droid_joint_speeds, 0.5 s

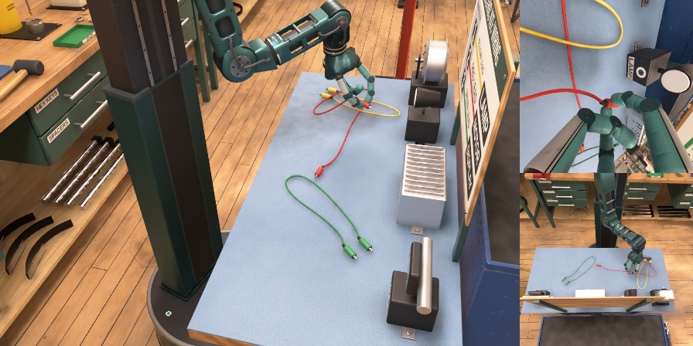R joints -53 6 103 9 -101 74, 359 278 84, 58 -5 -82, 75 -37 55, 21, tips 0 29 104, 15 8 151, -9 5 149. Torso joints 821. Base. Camera 772 -784 779, -45 63 -64, 84 54 -6

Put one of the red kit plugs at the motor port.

[-0.09, 0.21, -0.29, 0.17, 0.03, -0.73, 0.96, 0.000, 0.000, 0.000, 0.000, 0.000, 0.000, 0.000, 0.000, 0.000, 0.000, 0.000, 0.000, 0.000]
